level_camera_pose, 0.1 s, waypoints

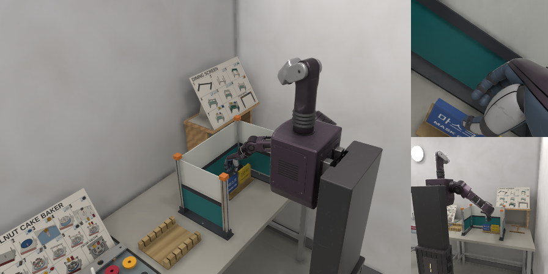R 57 1016 1419, -14 98 -15, -76 -1 65, 23, tips 13 21 105, 17 57 105, 3 57 105, -10 58 102, -23 59 92. Base. Camera 1157, -3 50 87, 100 7 0
R514754605486598485424499565023t500500500i500500500m500500500r500500500l500500500 B500500500

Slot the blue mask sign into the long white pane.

R515761605486598485424499565023i500501500 B500501500
